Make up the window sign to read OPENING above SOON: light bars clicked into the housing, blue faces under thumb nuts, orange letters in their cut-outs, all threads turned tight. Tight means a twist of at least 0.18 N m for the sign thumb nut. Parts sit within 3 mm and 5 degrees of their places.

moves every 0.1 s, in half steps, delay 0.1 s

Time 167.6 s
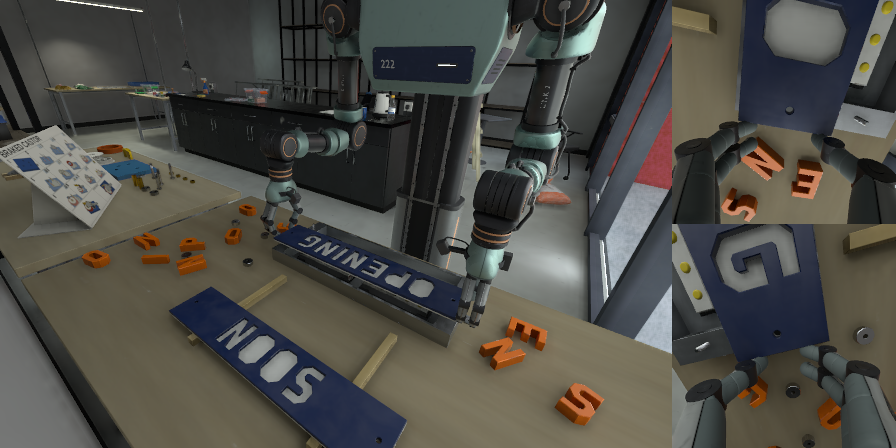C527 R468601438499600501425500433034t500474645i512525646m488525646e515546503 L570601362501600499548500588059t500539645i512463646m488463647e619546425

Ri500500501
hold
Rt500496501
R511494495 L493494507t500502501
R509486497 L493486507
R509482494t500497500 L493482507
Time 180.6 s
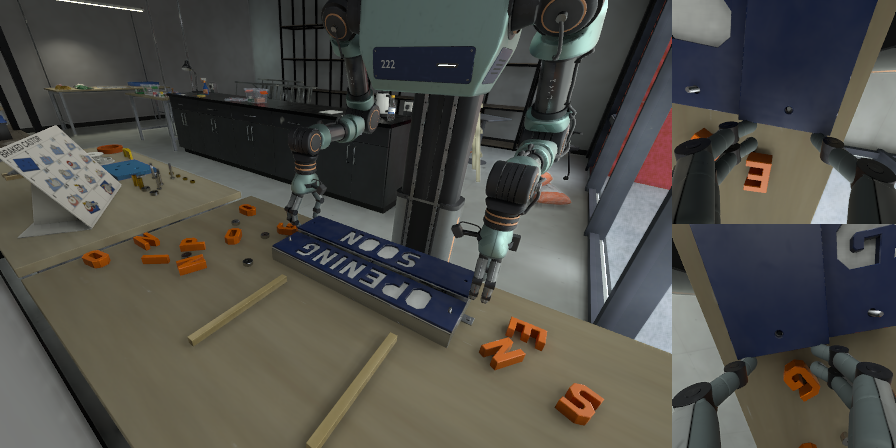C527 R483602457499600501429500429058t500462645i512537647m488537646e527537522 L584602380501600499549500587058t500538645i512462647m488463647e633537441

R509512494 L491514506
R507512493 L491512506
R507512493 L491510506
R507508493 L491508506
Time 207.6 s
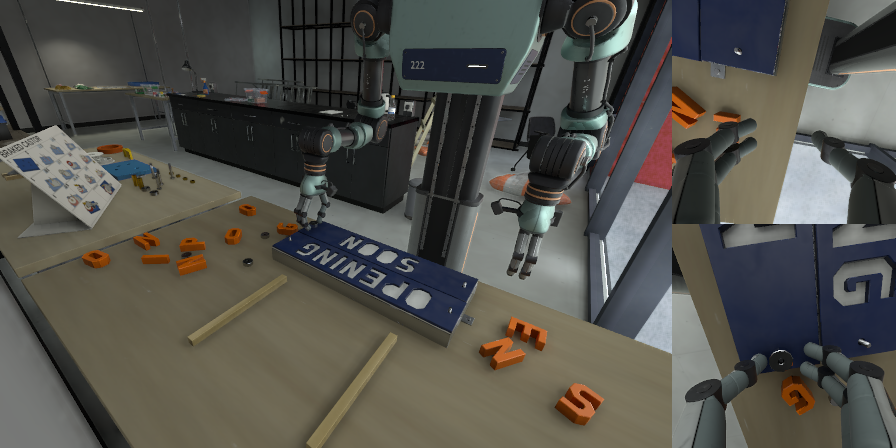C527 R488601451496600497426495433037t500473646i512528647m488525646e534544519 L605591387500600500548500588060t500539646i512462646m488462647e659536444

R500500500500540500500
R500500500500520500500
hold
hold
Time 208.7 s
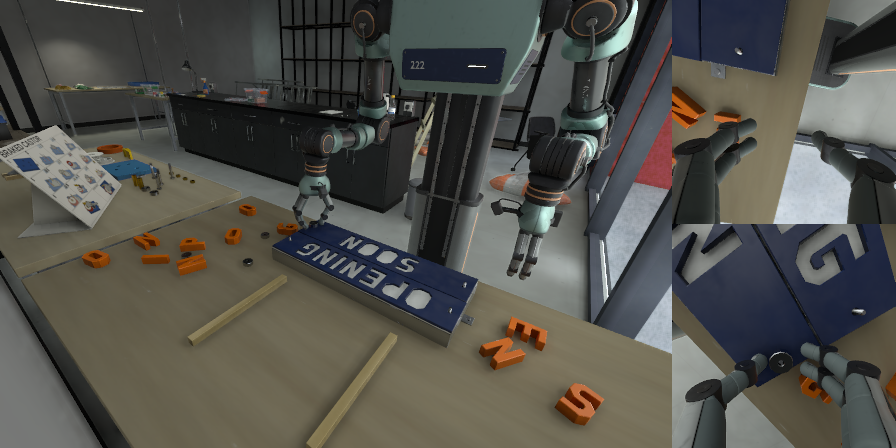C527 R488601451495600499408495460036t500473646i512526647m488525646e536544517 L605591387500600500548500588060t500539646i512462646m488462647e659536444

hold
R501500506500502500500t500505500i500496500m500497500
R502502511500504500500t500506500i500495500m500496500
Rt500506500i500495500m500496500
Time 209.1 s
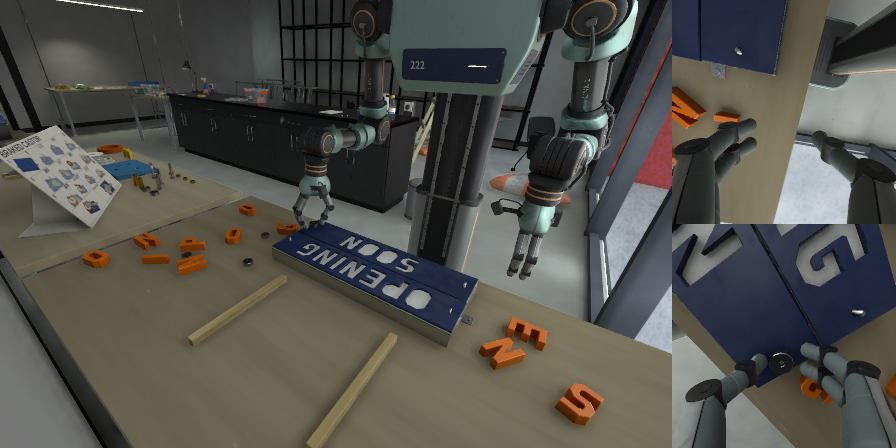C527 R489601451495600499408495461034t500474646i512526647m488525646e536544517 L605591387500600500548500588060t500539646i512462646m488462647e659536444

R501500503500502500500t500506500i500495500m500496500
R500500500t500503500i500495500m500496500
Rt500500499i500495500m500496500
Rt500500499i500495500m500496500
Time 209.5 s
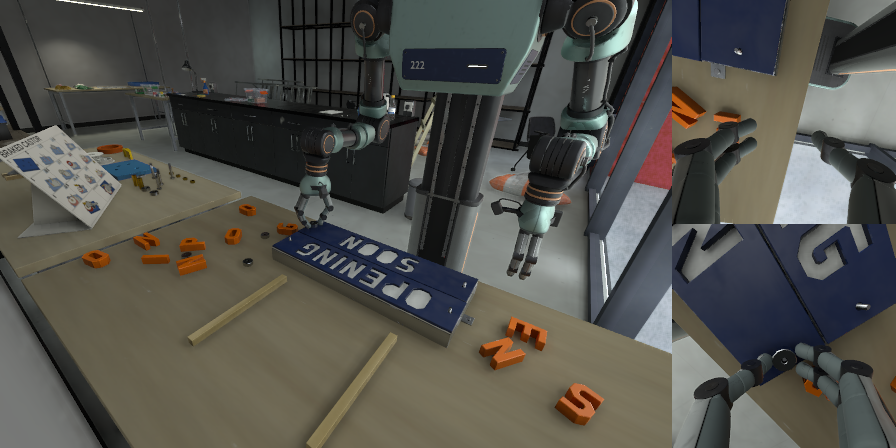C527 R489602452495600499408495462023t500479646i512520647m488520646e536544518 L605591387500600500548500588060t500539646i512462646m488462647e659536444

R497502501500504500500i500500499m500496500
R499502502500512500500i500501500m500496501
R502500501500520500500t500501500m500496500
R500500500500532500500m500495500
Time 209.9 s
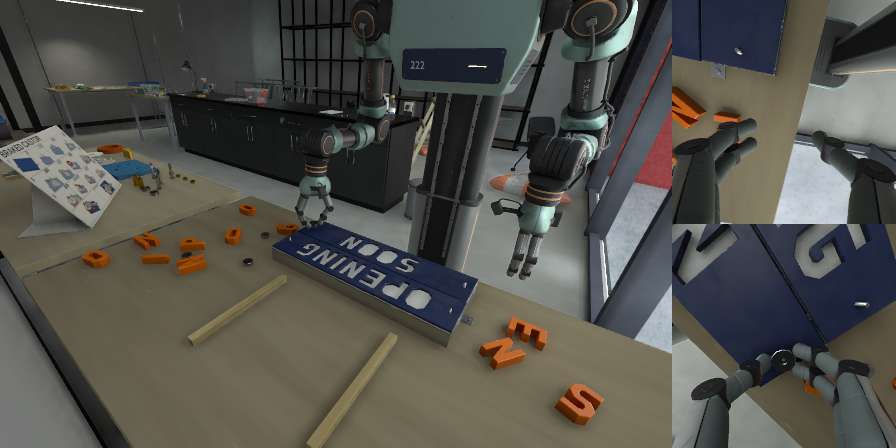C527 R489602452495600499406495466022t500478645i512518646m488516647e536544518 L605591387500600500548500588060t500539646i512462646m488462647e659536444

R500500500500544500500t500506498i500495499m500495498
R501500498500556500500t500519493i500485495m500486494
R501500498500564500500t500530485i500477490m500478489
R499498497499576502500t500531483i500476489m500476488
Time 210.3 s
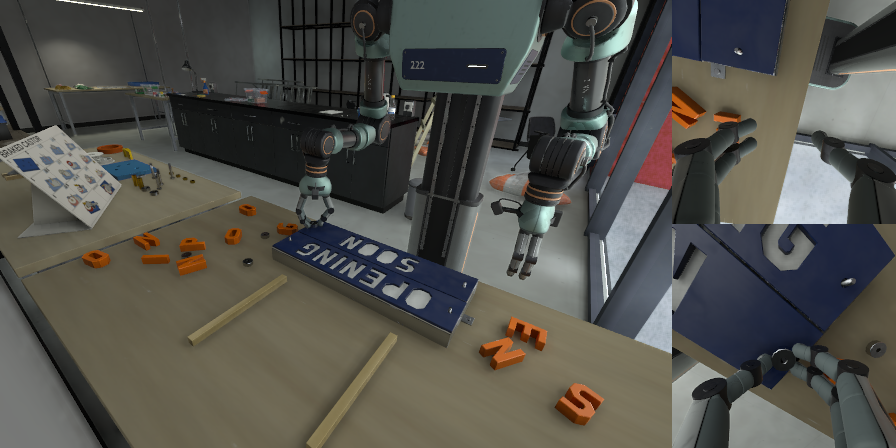C527 R489602452495600501400495497017t500480645i512517646m488513646e536544517 L605591387500600500548500588060t500539646i512462646m488462647e659536444

R498498499499582502500
R497498493499566502500i500475488m500482491
R498500499500496500500i500474487m500487493
Rm500488494
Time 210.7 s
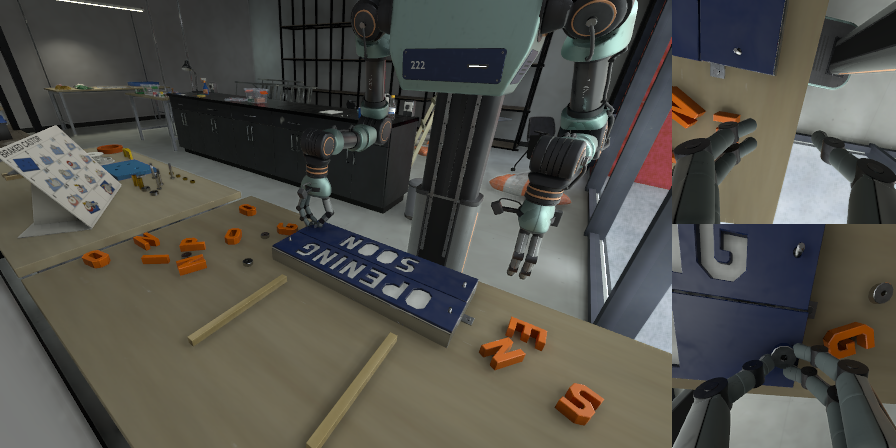C527 R490602453496600504412494547012t500483644i512517646m488506644e537545516 L605591387500600500548500588060t500539646i512462646m488462647e659536444

hold
hold
Rt500528485i500472486m500489495
R497498498500500500500
R497498498500522500500
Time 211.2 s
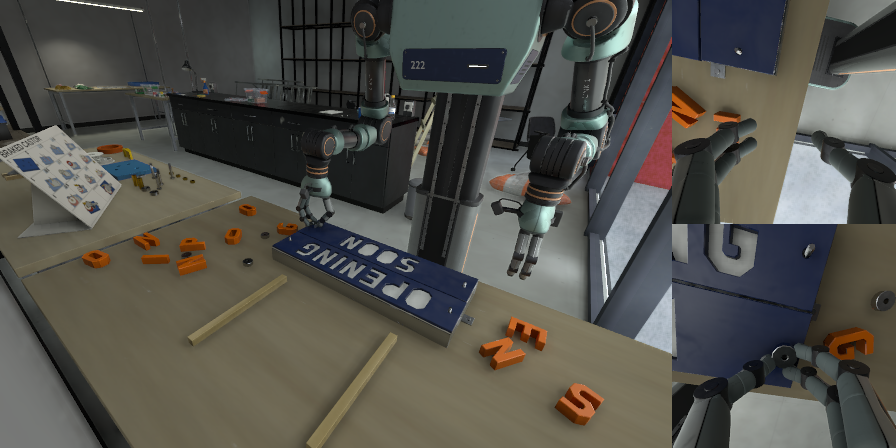C527 R490603453495600503407495536011t500483644i512518646m488505643e537544516 L605591387500600500548500588060t500539646i512462646m488462647e659536444

R497498498500552500500
R497498498500566500500
R497498498500562500500
R494498498500544500500
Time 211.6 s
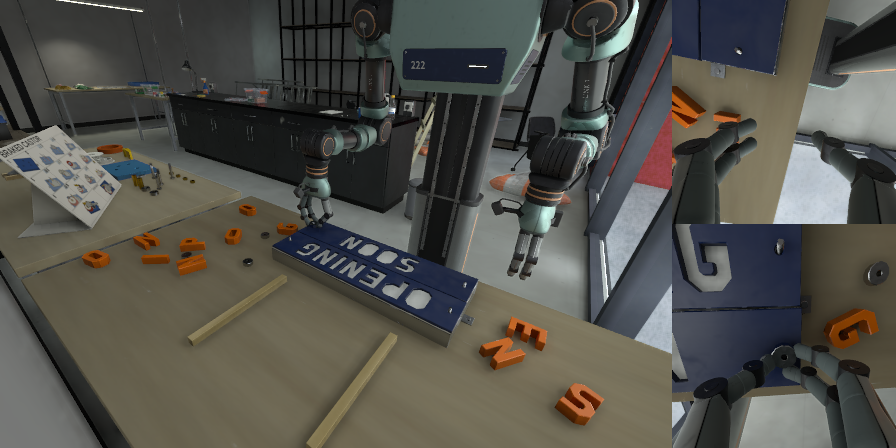C527 R490603453497600505423495563011t500483644i512518646m488506644e537545515 L605591387500600500548500588060t500539646i512462646m488462647e659536444

hold
R494498501499506502500
Rt500528485i500472486m500490495
Rt500525487i500474488m500491496
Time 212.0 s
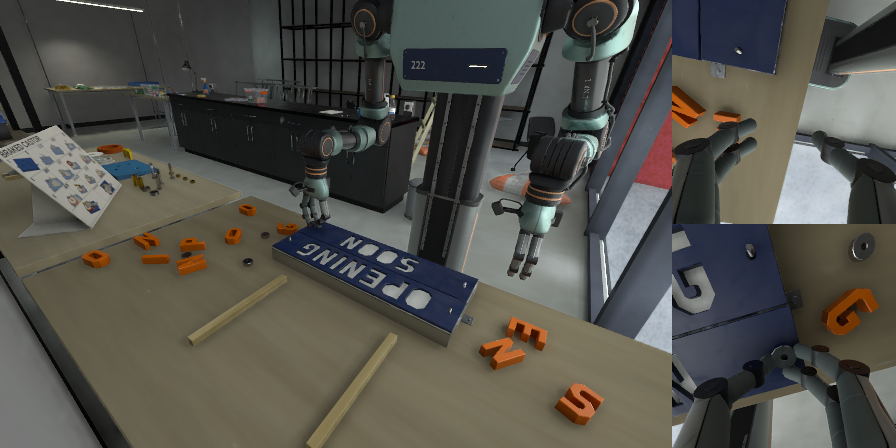C527 R490603452498600505436495577012t500483644i512518646m488506644e536545515 L605591387500600500548500588060t500539646i512462646m488462647e659536444

Rt500512495i500488495m500496498
R497498498498500499500t500499500i500500501m500501500
R497498498497498498500t500498500i500502500m500502500
R497496498496500499500t500497500i500502500m500503500
R498482499496500499500t500497500i500503499m500504500
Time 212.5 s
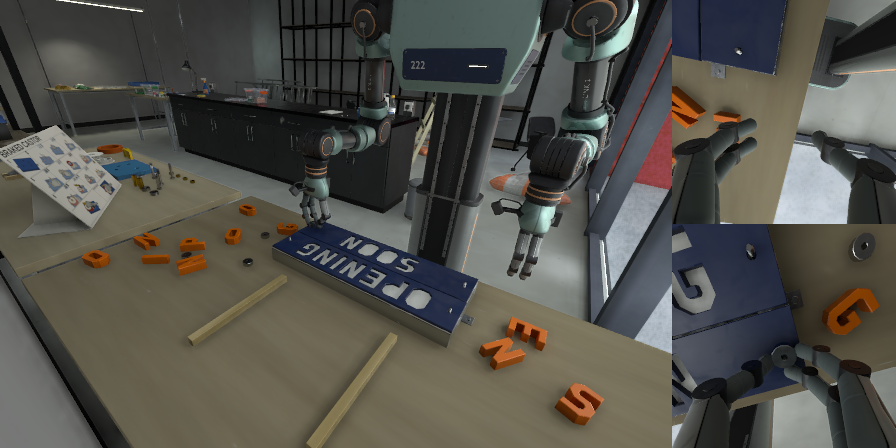C527 R490602452499600504436496577016t500480644i512520647m488507644e536545516 L605591387500600500548500587060t500539646i512462646m488462647e659536444

R500464500496498499500t500491501i500508500m500517502
R513452516497496498500i500507500m500519502
R533450537497492498500t500495501i500504500m500514502
R539464543497490498500
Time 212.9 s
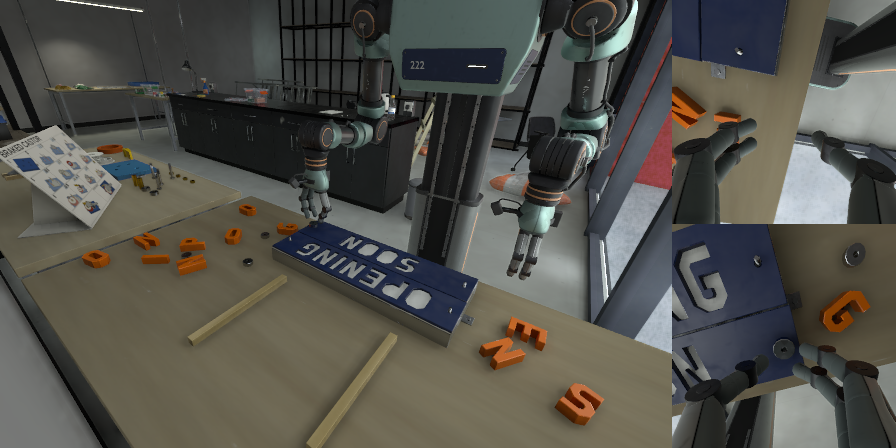C527 R491596453499600501435499576033t500473645i512526646m488520646e534544519 L604591387500600500548500588060t500539646i512462646m488462647e659536444

R530484534498492499500
R517496521
R506500506
hold
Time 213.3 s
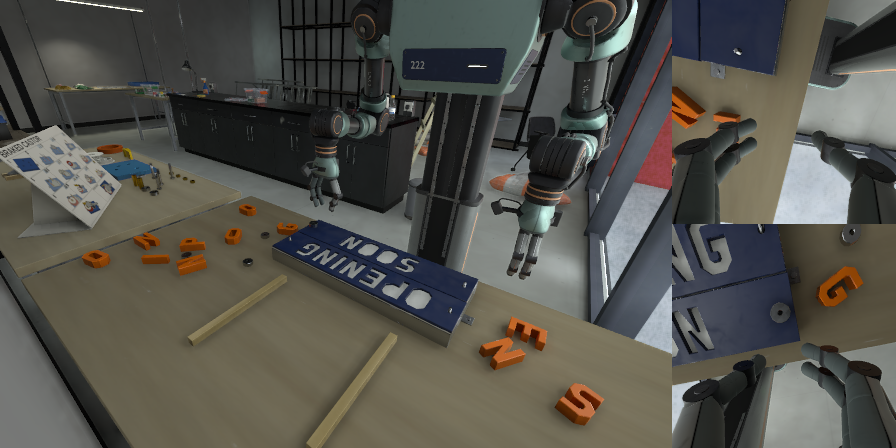C527 R498591461500600500431500573038t500472645i512527646m488527646e537539529 L605591387500600500548500588060t500539646i512462646m488462647e659536444

Rm500501500
hold
B500497499
B499490498
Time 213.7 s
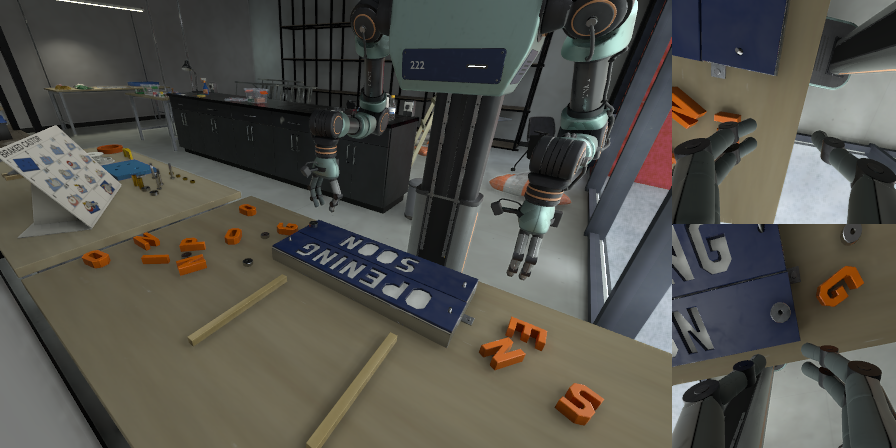C527 R497591460500600500431500573038t500472645i512527646m488527646e537539529 L604591387500600500548500588060t500539646i512462646m488462647e659536444

B498481497
B497471496
B496462495
B496455494
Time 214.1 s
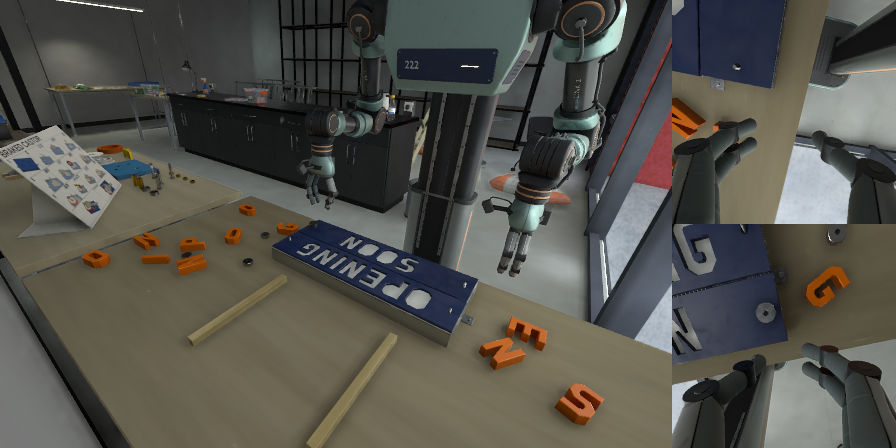C527 R491591467500600500432500573038t500472645i512527646m488527646e529539538 L598592392500600501549500587060t500539646i512462646m488462647e650536451

B495448493
B494443492
B494439491
B494435491
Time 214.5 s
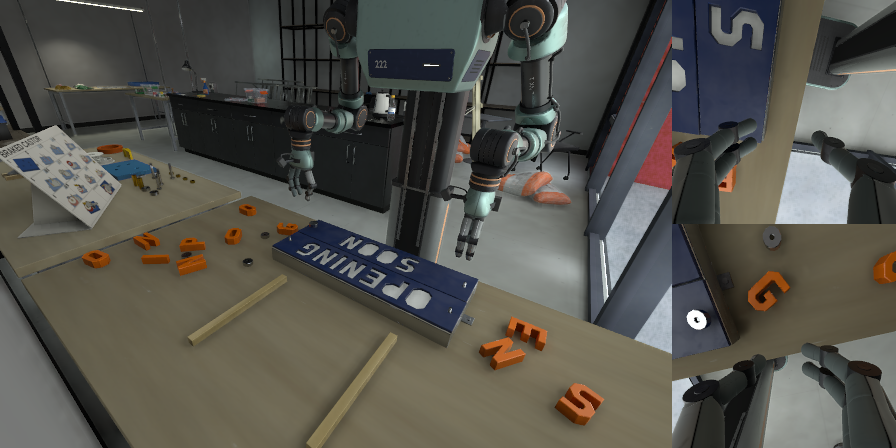C527 R476591483500600500433500575038t500472645i512527646m488527646e517539550 L581591406500600500551500586060t500539646i512462646m488462647e637536462

B493431490
B492430490
B493432490
B493433490
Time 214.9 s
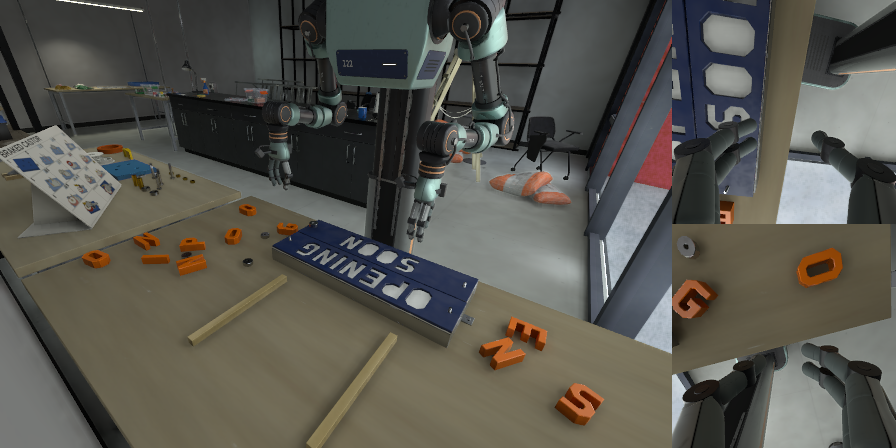C527 R452592510500600500436500577038t500472645i512527646m488527646e493539578 L554591430500600500554500584060t500539646i512462646m488462647e610536486

B494436491
B494441492
B494443492
B495451493
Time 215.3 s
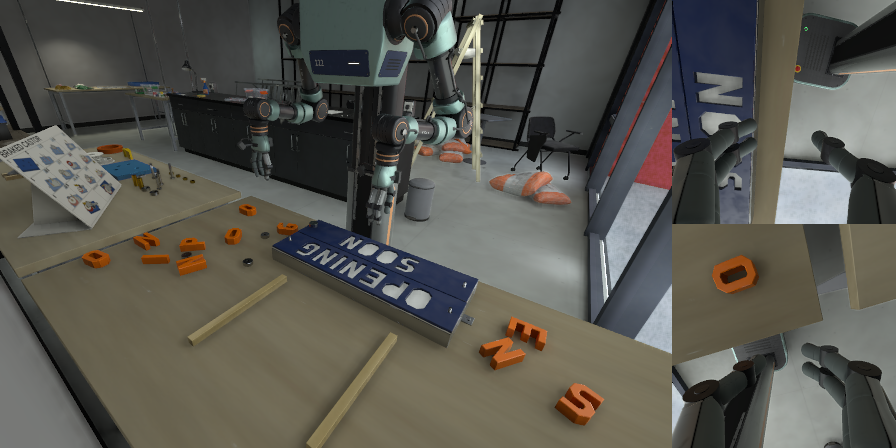C527 R435591530500600500438500578038t500472645i512527646m488527646e480539595 L535591447500600500556500583060t500539646i512462646m488462647e595536499

B496457494
B497464495
B497472496
B498483497
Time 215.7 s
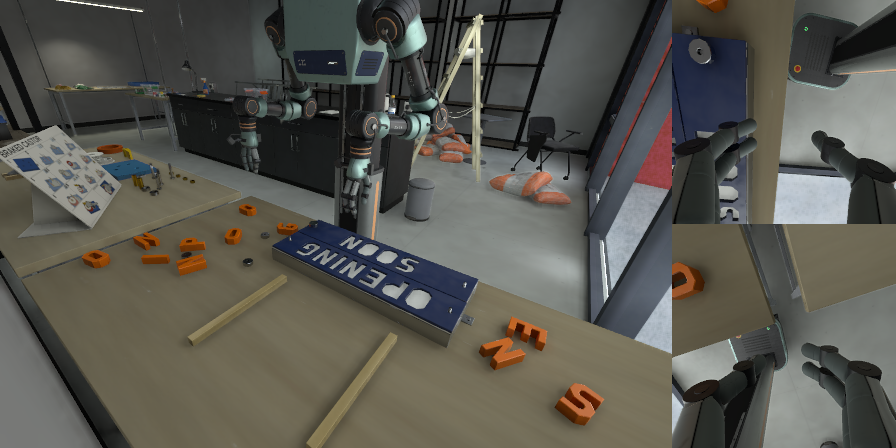C527 R421592546500600499439501580038t500472645i512527646m488527646e468539610 L520591462500600500557500582060t500539646i512462646m488462647e581536512

B499491498
hold
hold
hold
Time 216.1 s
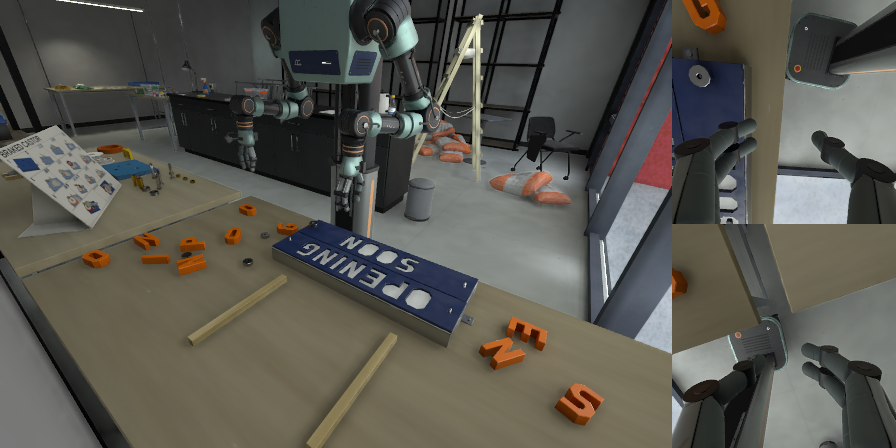C527 R418591550500600499440501580038t500472645i512527646m488527646e466539614 L517591465500600500558500582060t500539646i512462646m488462647e578536515

hold
hold
hold
hold
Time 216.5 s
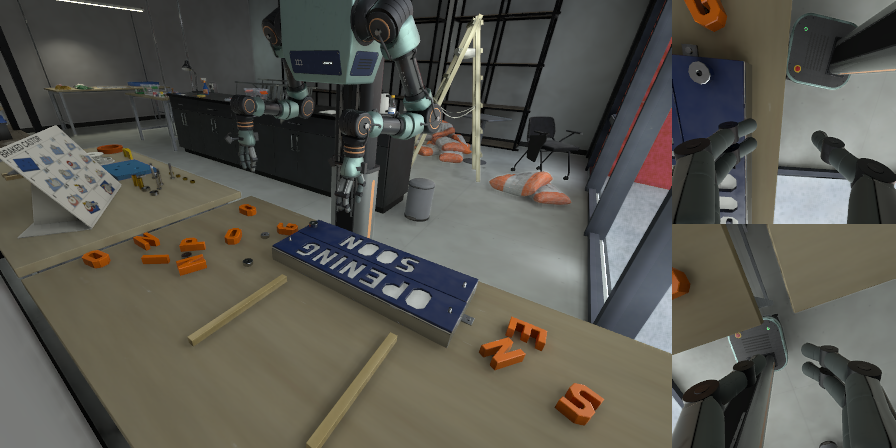C527 R418591550500600500440500580038t500472645i512527646m488527646e466539614 L517591465500600500558500582060t500539646i512462646m488462647e578536516

hold
L498500496500498500500t500499500i500501500m500501500
L480500484500488500500t500495500i500505500m500505500
L457498471499476502500
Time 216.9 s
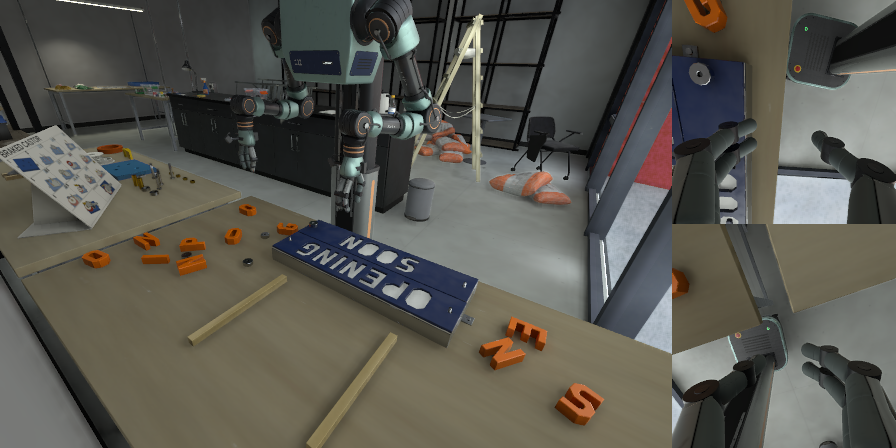C527 R419591550500600500440500580038t500472645i512527646m488527646e465539614 L516592464500600500556500583059t500539646i512463647m488463647e575538515

L430498453497462501500t500495500i500505500m500505500
L412500437497450501500t500495500i500505500m500505500
L401500429497444501500i500502500m500503500
L401498429497444501500t500487497i500509498m500510498
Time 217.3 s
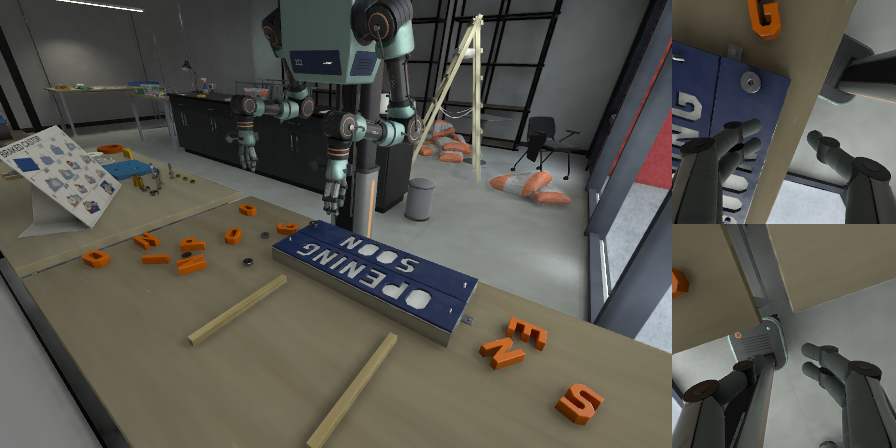C527 R419591550500600500440500580038t500472645i512527646m488527646e466539614 L503591455500600499533501594049t500533646i512468647m488468647e558545511

L401498429497444501500t500496499i500503499m500503499
L406498432497446501500t500490498i500508499m500508499
L406498432497446501500t500505501i500498501m500497501
L404498431497444501500
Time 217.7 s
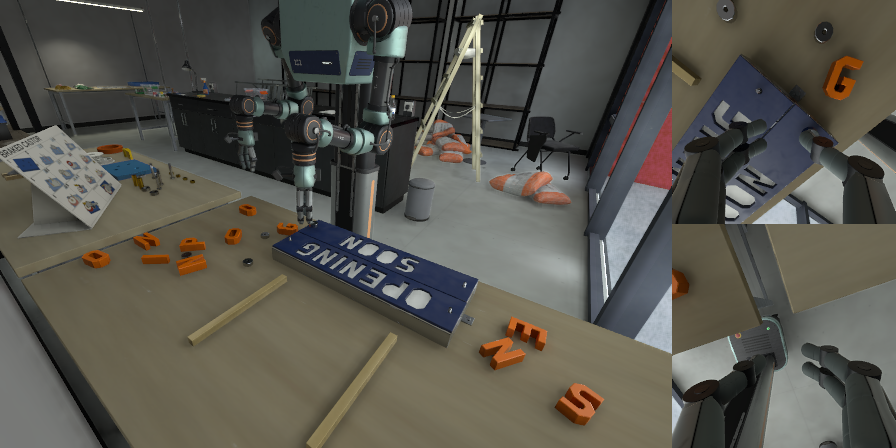C527 R418591550500600500440500580038t500472645i512527646m488527646e466539614 L481592440501600498492502600034t500525644i512474645m488474646e533549499

L403500433497444501500
L404506431497444501500
L412526437497446501500
L426544448497450501500
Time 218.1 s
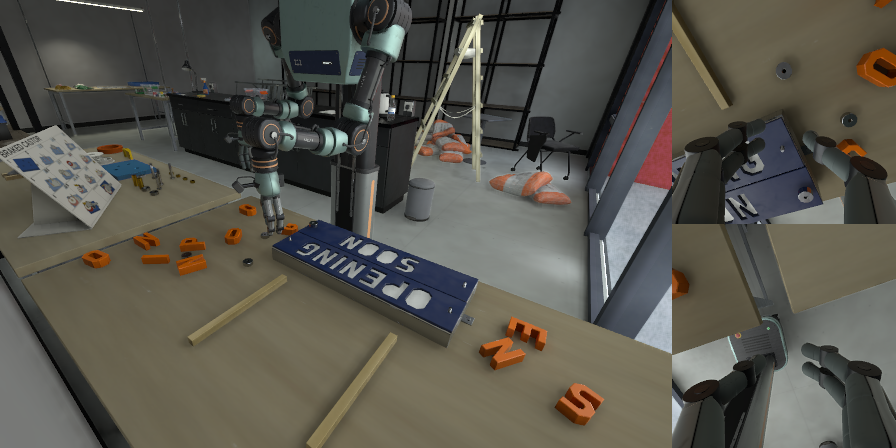C527 R418591550500600500440500580038t500472645i512527646m488527646e466539614 L460592425503600497452504588041t500530645i512472646m488471647e513544483

L455546467497462501500
L480536484499474502500
L495520497499488502500
L502506501
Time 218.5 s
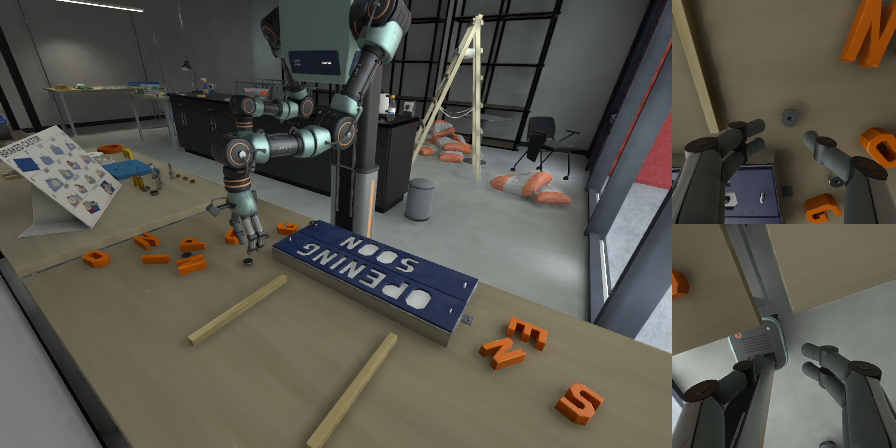C527 R418592550500600500440500580038t500472645i512527646m488527646e466539614 L448602416504600497428505569042t500530645i512472646m488471647e504538472

hold
hold
hold
hold
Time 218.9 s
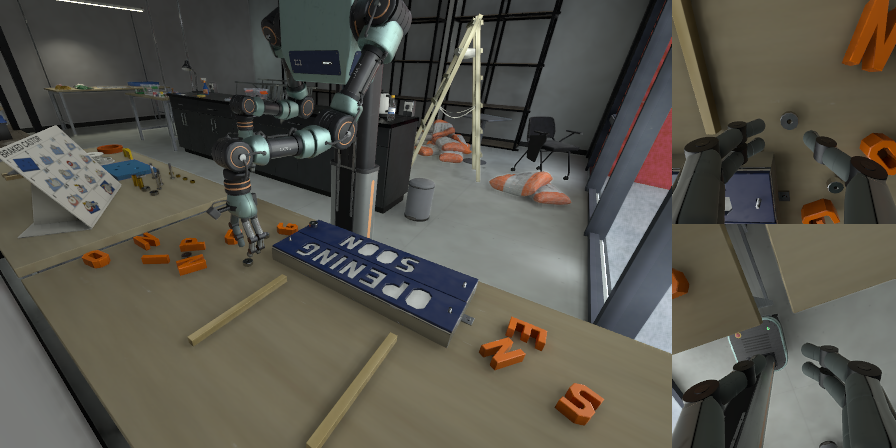C527 R418591550500600500440500580038t500472645i512527646m488527646e466539614 L448602416504600497428505569042t500530645i512472646m488471647e504538473

hold
L503498502
hold
hold
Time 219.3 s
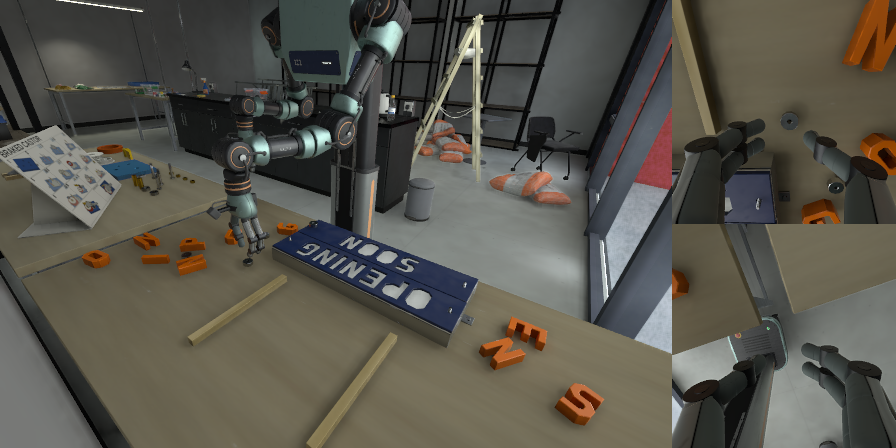C527 R418591550500600500440500580038t500472645i512527646m488527646e466539614 L448602416504600497428505569042t500530645i512472646m488471647e504538473

hold
L499506502500494500500
L496514502500490500500
L496524502500488500500
L496530502499488502500
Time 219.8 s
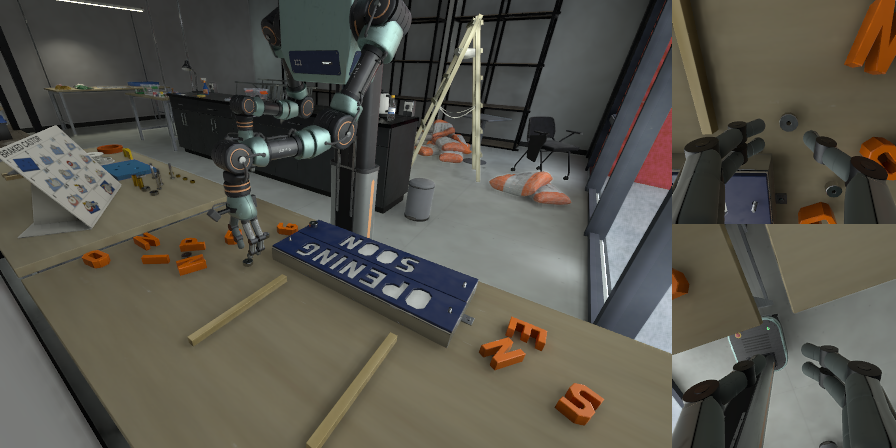C527 R418591550500600500440500580038t500472645i512527646m488527646e466539614 L448604417504600497425505566042t500530645i512472646m488471647e503538472

L499534502
L502532501
L502524501
L502514501
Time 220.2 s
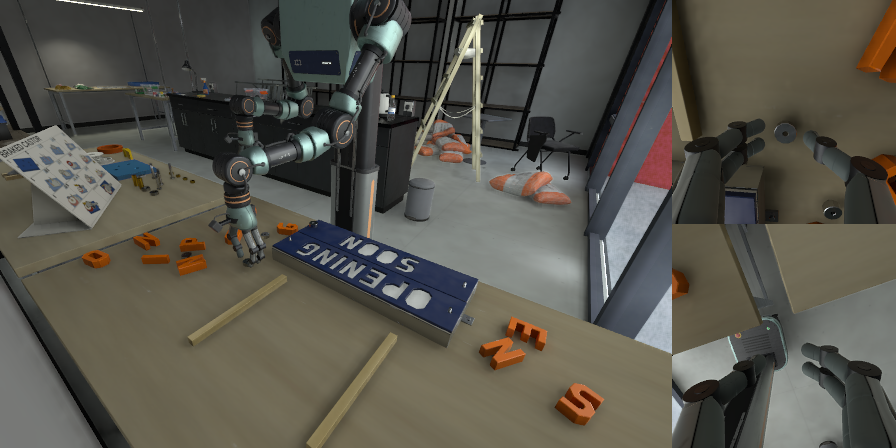C527 R418591550500600500440500580038t500472645i512527646m488527646e466539614 L447612417504600497422505562042t500530645i512472646m488471647e502537471

hold
hold
L502498501
hold
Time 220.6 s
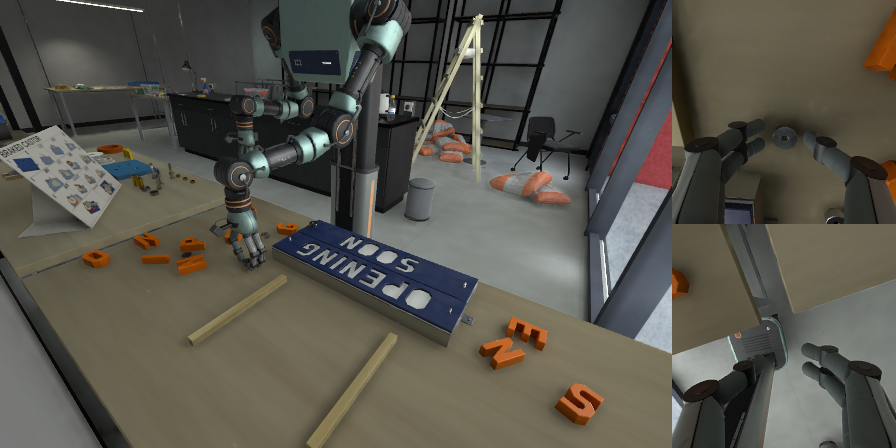C527 R418591550500600500440500580038t500472645i512527646m488527646e466539614 L447613417504600497422505562042t500530645i512472646m488471647e502537471

Lt500497500i500504500m500504500
Lt500496500m500505500
L500498500500498500500t500496500i500505500m500505500
Lt500496500i500505500m500505500
L502498501500500500500t500496500i500504500m500505500
Lt500496500i500504500m500505500
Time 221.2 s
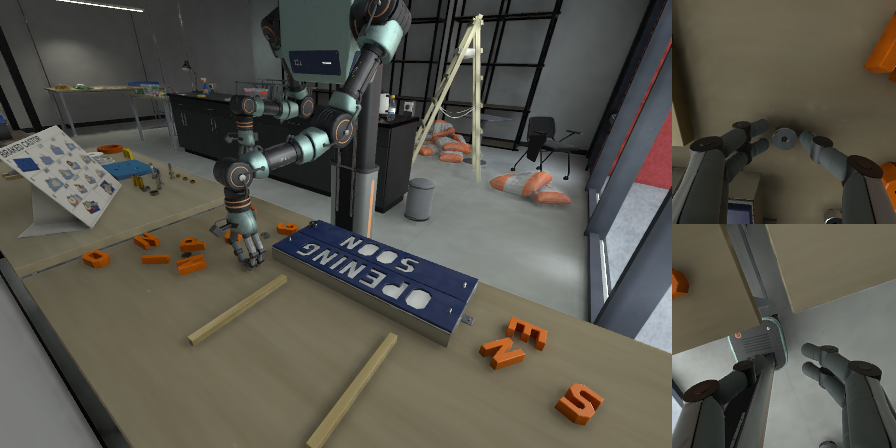C527 R418591550500600500440500580038t500472645i512527646m488527646e466539614 L447613417504600497421505562032t500526645i512477646m488477647e502537471

Lt500496500i500504500m500505500
Lt500496500i500504500m500505500
Lt500496500i500504500m500505500
Lt500501500i500504500m500501500
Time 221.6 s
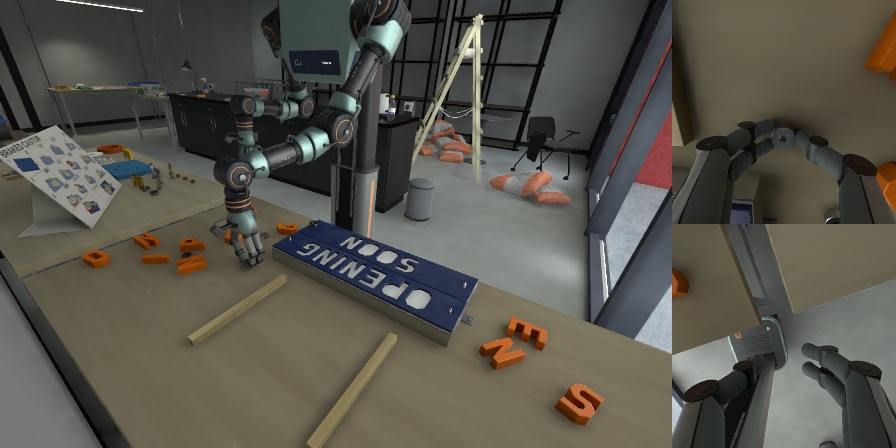C527 R418591550500600500440500580038t500472645i512527646m488527646e466539614 L447613417504600497422505562023t500521645i512481646m488482647e502537471

Li500505500
Lt500497500i500501500m500503499
Lt500491498i500503499m500507498
Lt500489496i500504498m500508497
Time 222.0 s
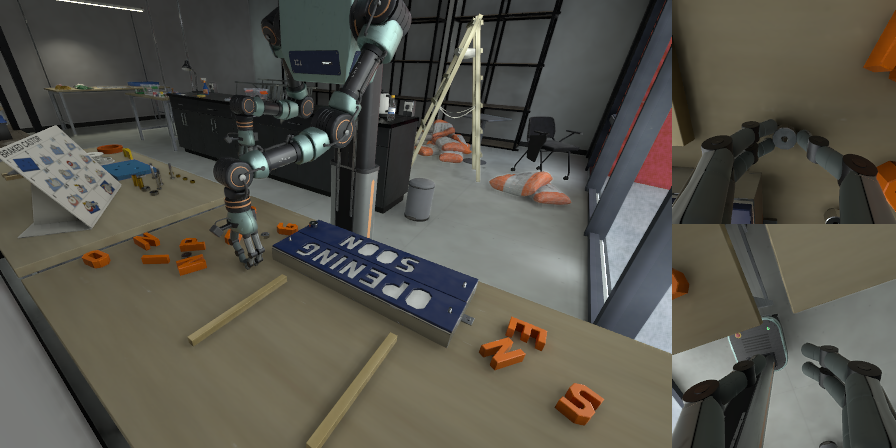C527 R418591550500600500440500580038t500472645i512527646m488527646e466539614 L447613417504600497422505562021t500522645i512485647m488483647e502537471

Lt500490497i500505498
Li500506498m500509497
hold
hold
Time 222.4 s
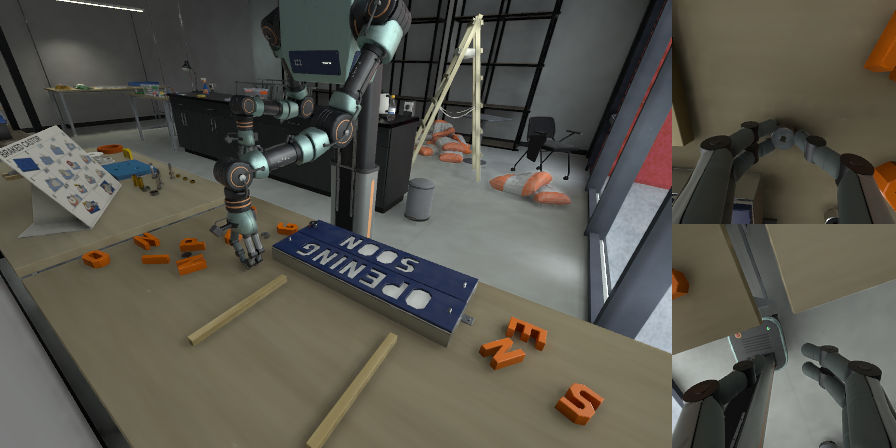C527 R418591550500600500440500580038t500472645i512527646m488527646e466539614 L447613417504600497422505562019t500519645i512484646m488484647e502537471

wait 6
L502496501
L502474501
L503446499500498500500
L516416494500488500500
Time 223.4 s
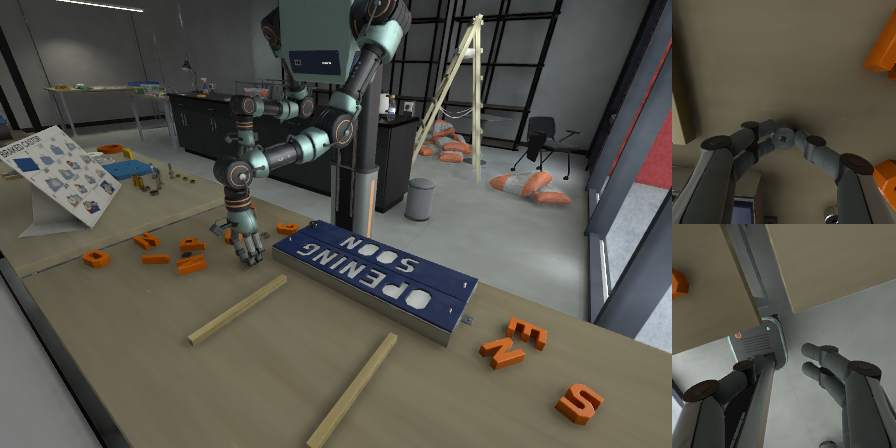C527 R418592550500600500440500580038t500472645i512527646m488527646e466539614 L447611417504600497422505562019t500519645i512484646m488484647e502537471

L535400487500478500500
L568422474500472500500t500489496i500507497m500509497
L596456461501470498500t500488496i500508497m500510497
L610480454503470499500t500487495i500509497m500511497
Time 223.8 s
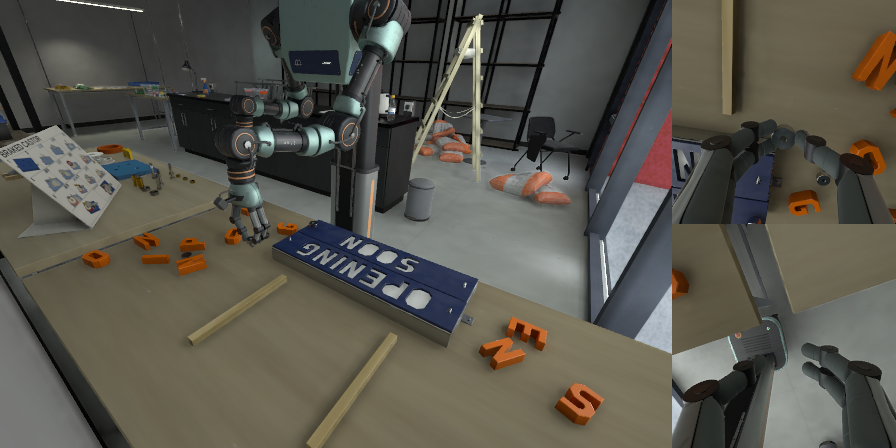C527 R418592550500600500440500580038t500472645i512527646m488527646e466539614 L454594413504600497414505550018t500519645i512484646m488484647e508540472

L613494450502472501500m500511496
L617500448500472500500
L614498451501472498500t500489496i500507498m500510497
L612498455501472498500
